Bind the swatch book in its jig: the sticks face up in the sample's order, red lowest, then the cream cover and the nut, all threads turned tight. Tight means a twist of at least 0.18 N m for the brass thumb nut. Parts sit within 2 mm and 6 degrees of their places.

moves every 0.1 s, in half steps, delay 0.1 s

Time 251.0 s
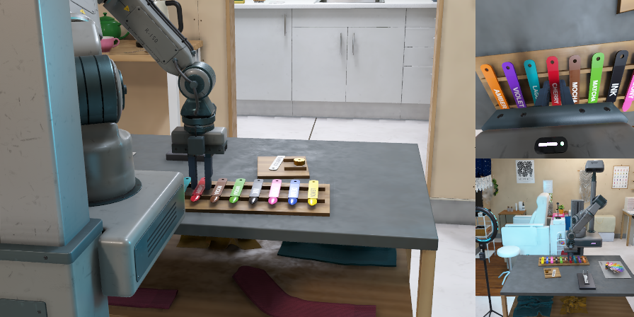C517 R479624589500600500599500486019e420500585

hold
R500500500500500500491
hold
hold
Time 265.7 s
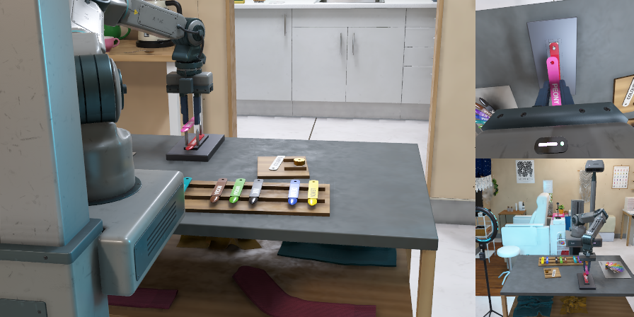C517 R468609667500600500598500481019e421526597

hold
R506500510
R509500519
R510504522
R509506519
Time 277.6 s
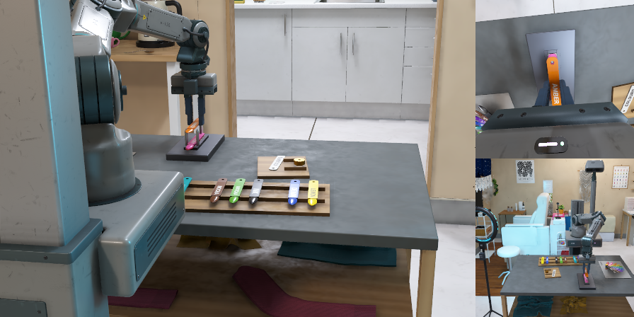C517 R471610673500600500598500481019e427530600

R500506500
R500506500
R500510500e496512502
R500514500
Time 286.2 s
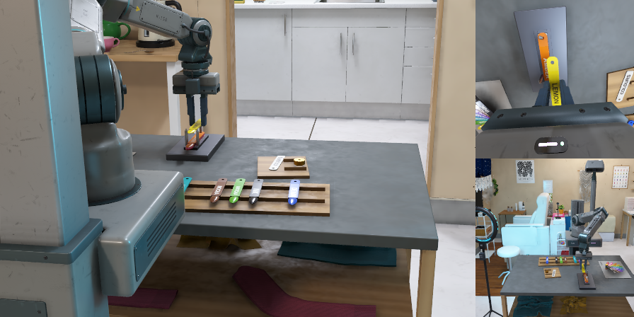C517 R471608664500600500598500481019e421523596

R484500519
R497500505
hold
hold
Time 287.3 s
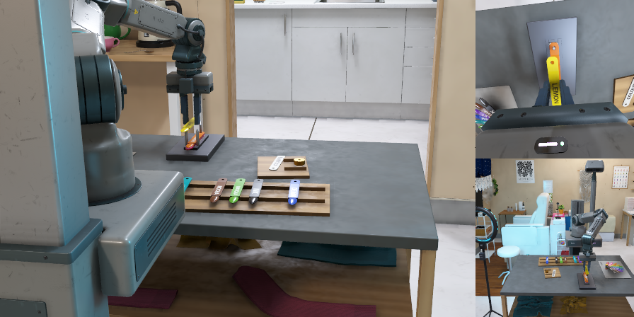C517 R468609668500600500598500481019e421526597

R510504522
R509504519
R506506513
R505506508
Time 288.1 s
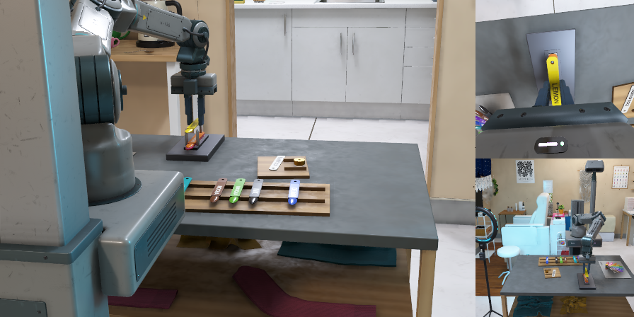C517 R470610673500600500598500481019e427530600

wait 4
R501502498
R501504498
R500506500
R500508500
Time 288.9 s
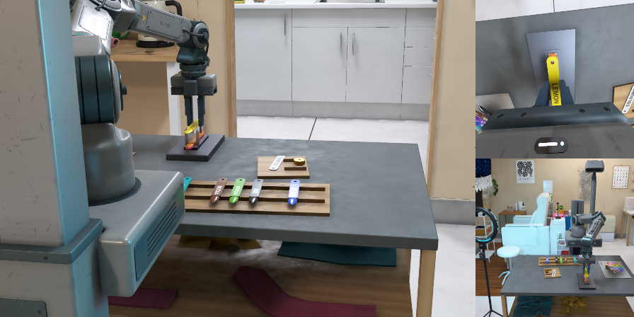C517 R470611672500600500598500481019e426530600

R500514500
R500520500
R500528500
R500530500
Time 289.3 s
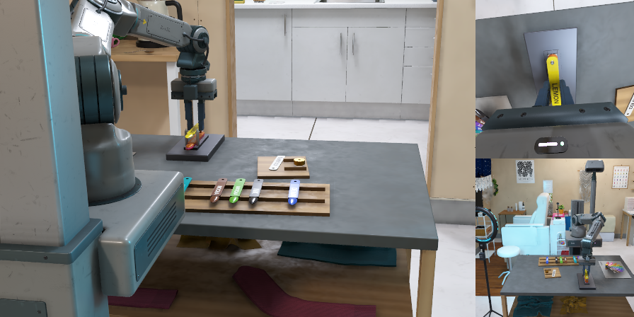C517 R470615673500600500598500481019e427532600

R502524501
R502516501
hold
hold
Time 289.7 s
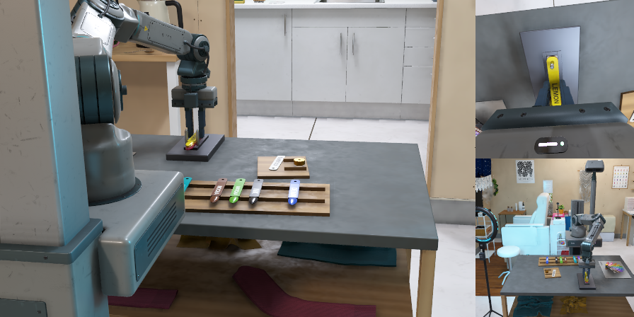C517 R470619673500600500598500481019e427535601

R501502498500500500512
Re495508501
hold
hold
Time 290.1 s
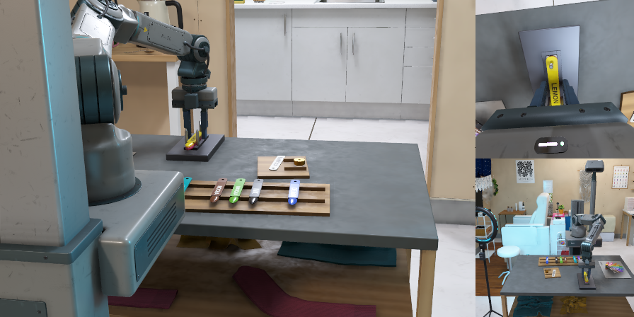C517 R471619672500600500598500481031e427535601

hold
hold
R500482500
R500462496
R507440476
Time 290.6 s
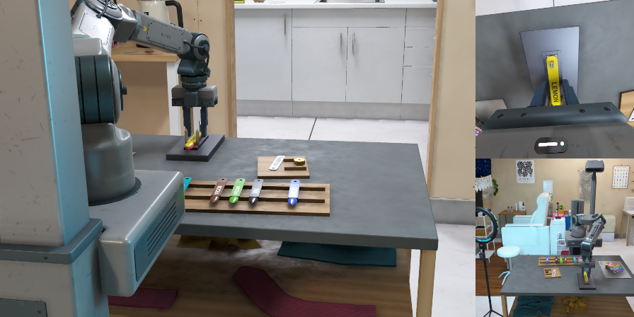C517 R471617672500600500598500481031e426535601

R516434449
R528452414
R536480389500498500500
R538498376498496499500e474438469
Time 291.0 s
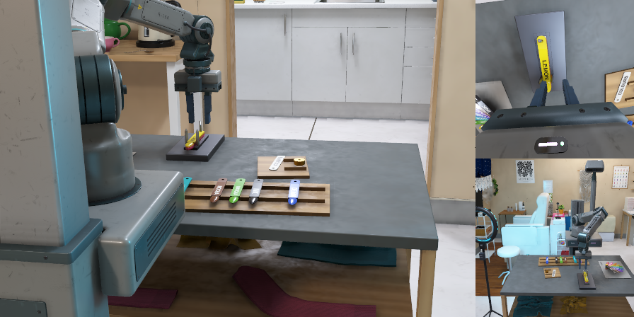C517 R475606659500600501598500481031e422522596

R539500375e484448472
R539500375497498501500e495450474
R541502376499498502500e505450475
R541508376500496500500
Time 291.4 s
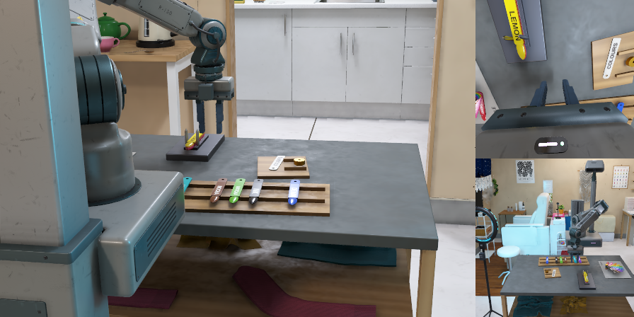C517 R483606633500600500599500483031e418509590

R540514377498496499500
R539522379
R538530381498498499500
R537534387e544486496
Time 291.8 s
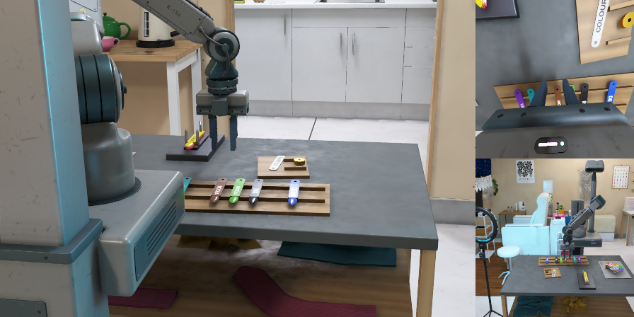C517 R492610607500600500599500485031e423500585

R533532397500498500500e548492501
R524524424
R515516451
R507508476
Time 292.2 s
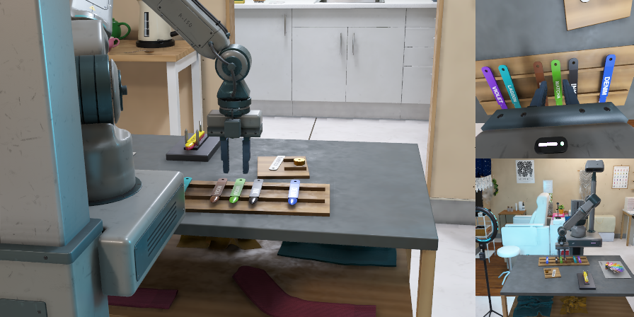C517 R498616588500600501599500487031e433497585

hold
hold
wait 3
R500510500
R500522500
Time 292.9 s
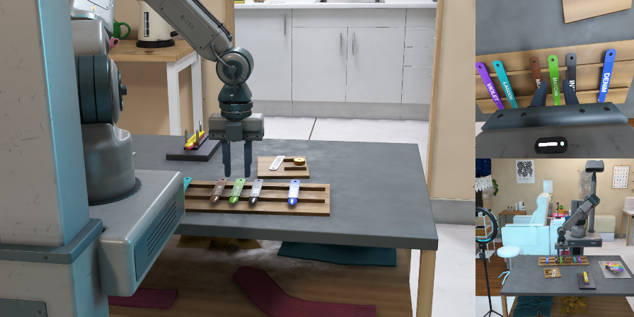C517 R499616586500600500599500487031e435497585

R500530500
R501530498
R500522500
R500514500
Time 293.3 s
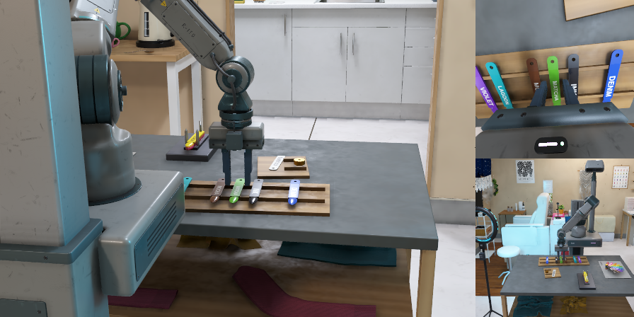C517 R499622586500600500599500487031e437500587

R500508500
hold
hold
R500498500500498500481
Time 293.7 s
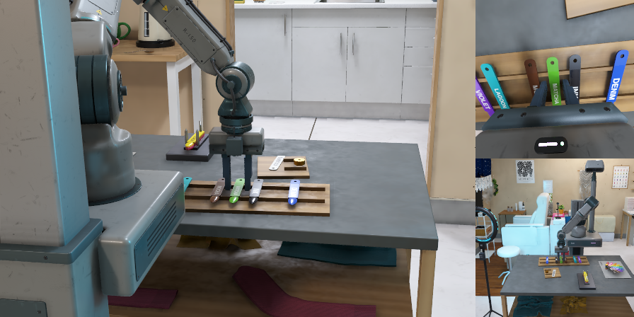C517 R499624586500600500599500487031e438502588

hold
hold
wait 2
R500500500500502500491
hold
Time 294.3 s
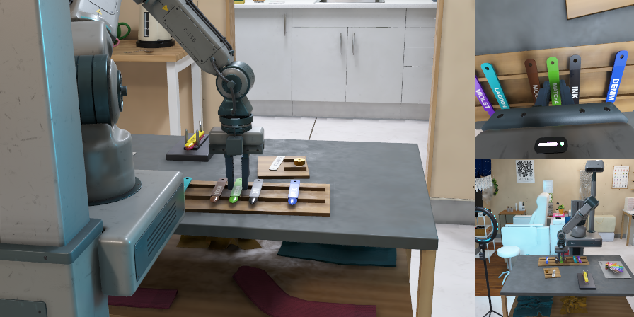C517 R499624586500600500599500487019e438501588

hold
R500486500
R498468503
R490448524
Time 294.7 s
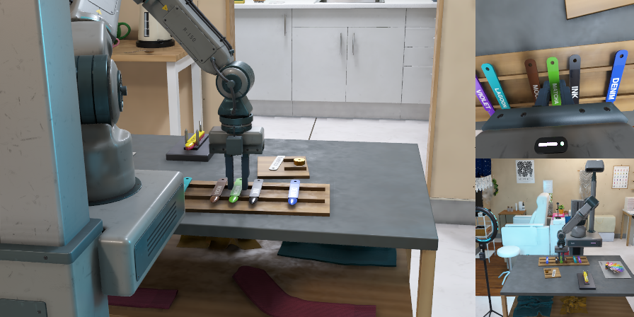C517 R499623586500600500599500487019e438501588

R481440552e447484483
R470454582
R462474603500502500500
R461484614500504500500
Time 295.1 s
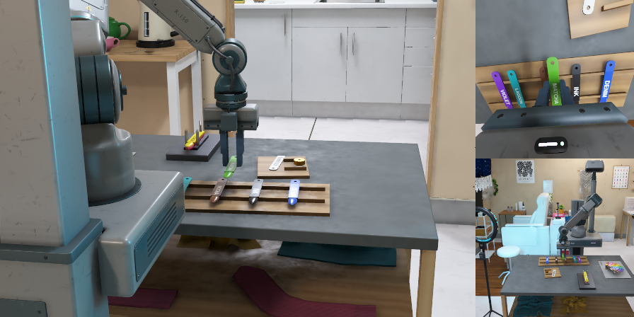C517 R495612596500600500599500487019e428498584

R460484616
R458484615500502500500
R458486615500502500500e471540518
R460490616500504500500e478546522
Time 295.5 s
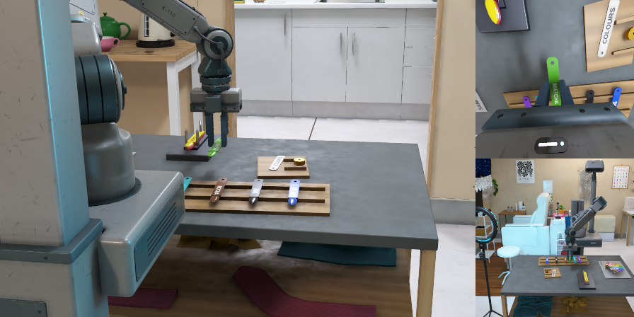C517 R486609621500600500599500485019e420503587

R458494615e488546523
R459500613502502501500e497548524
R461504614502502501500
R462506608
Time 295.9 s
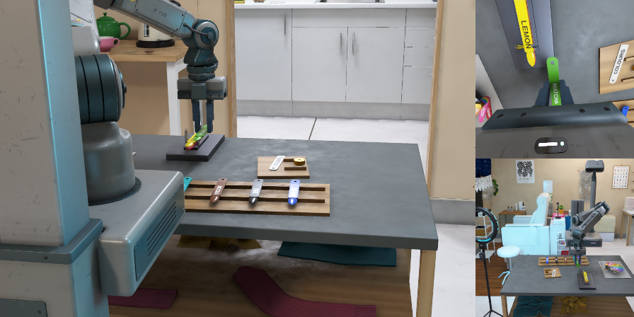C517 R477607645500600499598500482019e416514592

R465506598503502499500
R476504572
R484504546
R494502522
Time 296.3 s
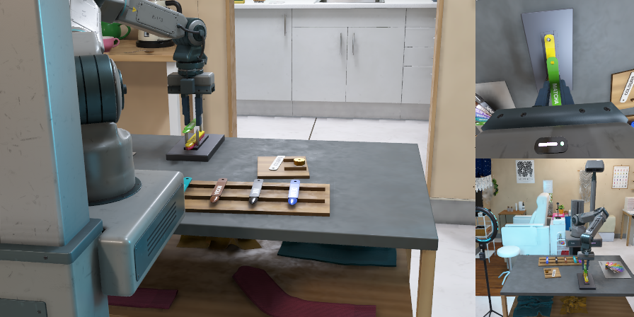C517 R469608665500600500598500481019e420524597

hold
hold
R500498500
hold
hold
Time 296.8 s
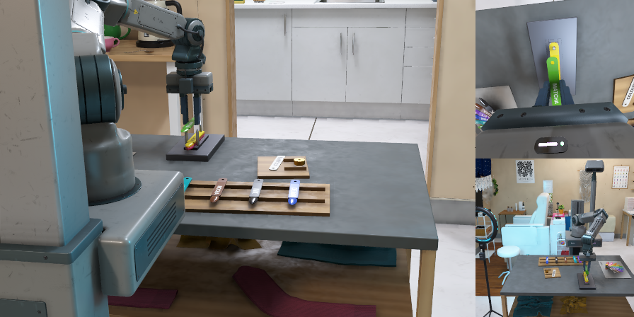C517 R468609668500600500598500481019e421526597

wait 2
R506500510
R509500519
R510504522
R510506518
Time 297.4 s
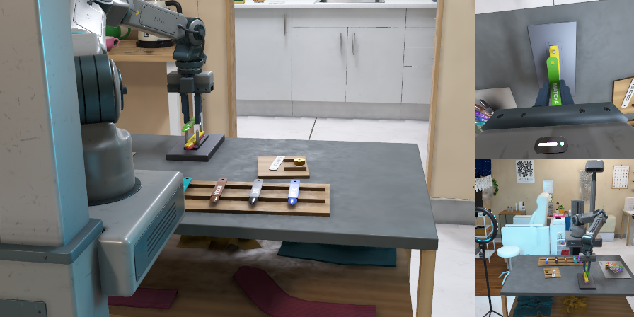C517 R469609670500600500598500481019e423527598

R506506513
R505506508
R501506503
hold
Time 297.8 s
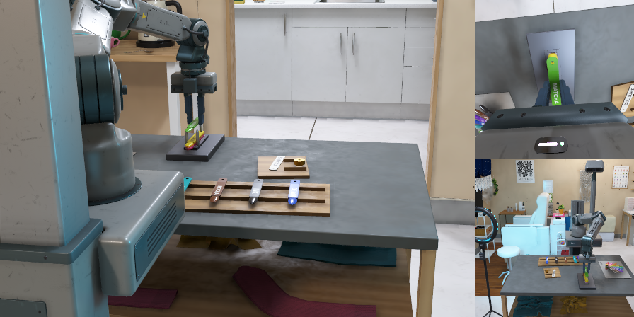C517 R471610672500600500598500481019e426530599

R500502500
hold
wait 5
R500502500
R500504500
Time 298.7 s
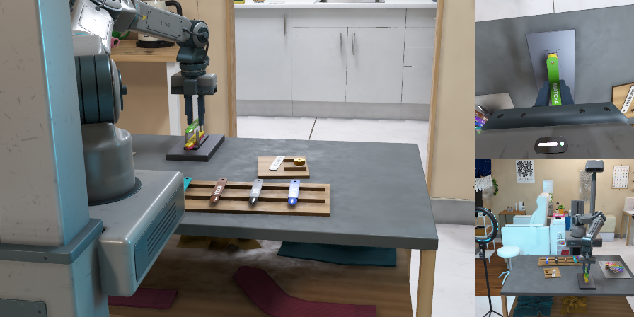C517 R471610673500600500598500481019e426530600

R500504500
R500506500
R500512500
R500520500
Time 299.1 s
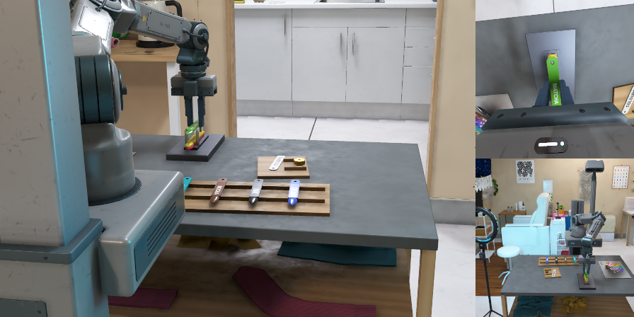C517 R471612673500600500598500481019e426531600

R500526500
R500528500
R500522500
R500514500
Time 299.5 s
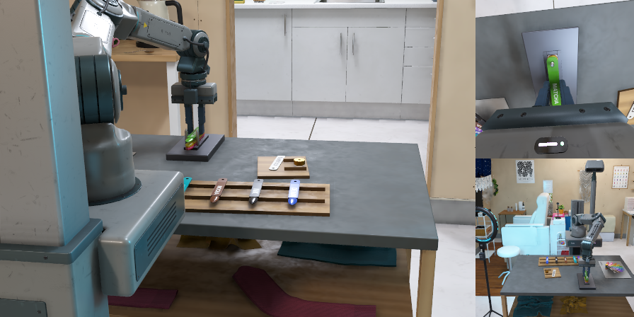C517 R470617673500600500598500481019e427533600

hold
hold
hold
R500500500500500500512
hold
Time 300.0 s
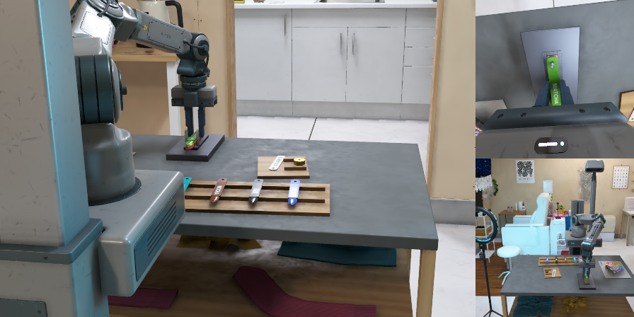C517 R470618673500600500598500481019e427534601

hold
hold
R501486498
R500468496e492488498
R499446478
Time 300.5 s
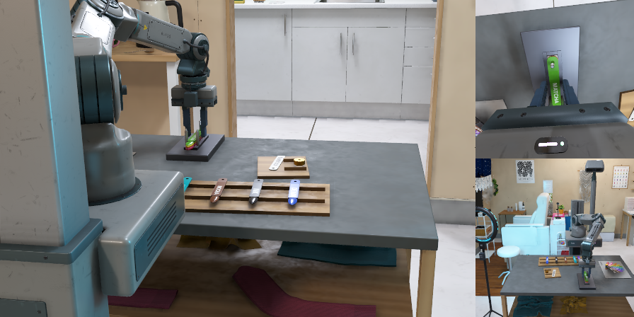C517 R471618673500600500598500481031e427534600

R499438455
R498452420
R498480394500498500500
R496496381
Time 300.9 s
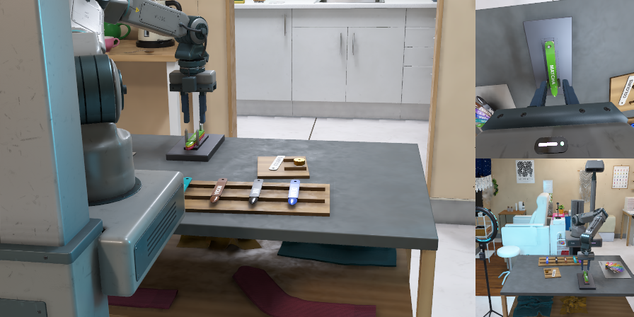C517 R471607663500600501598500481031e420522596

R497500380497496501500e455440457
R498502378e462446459
R498504378498498499500e472446458
R496510377500498500500e479450460
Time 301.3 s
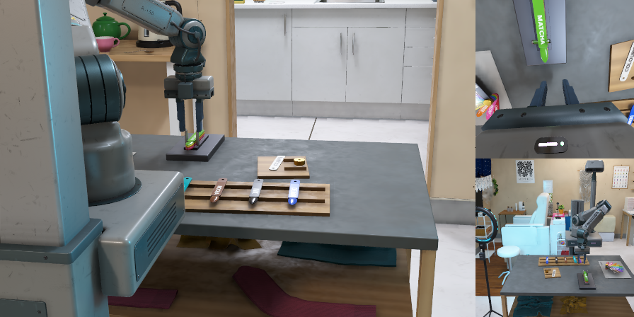C517 R470606638500600500599500483031e410508587

R497516380499496502500
R497524382497496501500
R498530385
R497532391498498499500
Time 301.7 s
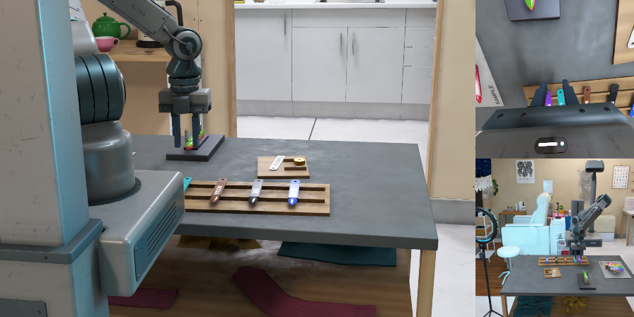C517 R469610613499600501599501486031e408498579

R497530403
R498522429e510488494
R499514455
R499506478
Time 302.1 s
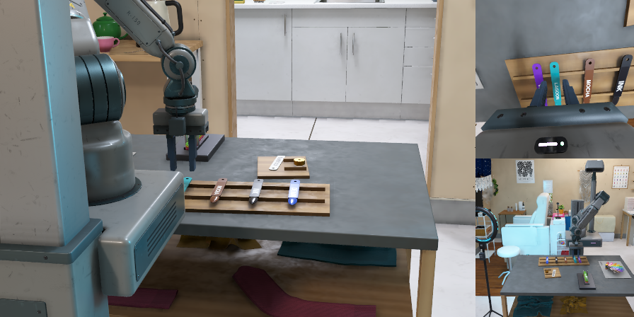C517 R469616593500600500599500487031e411493576

hold
hold
hold
hold
hold
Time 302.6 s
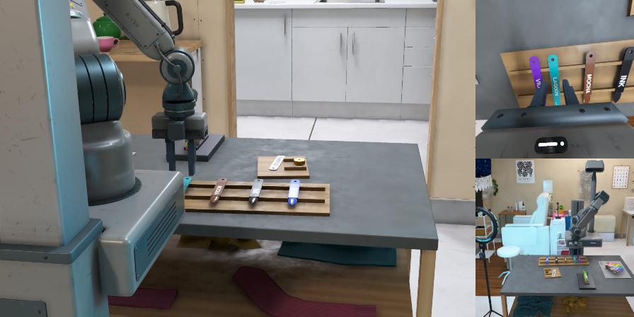C517 R469616590500600500599500486031e411493576

hold
R500512500
R501522498
R501530498
R500530500
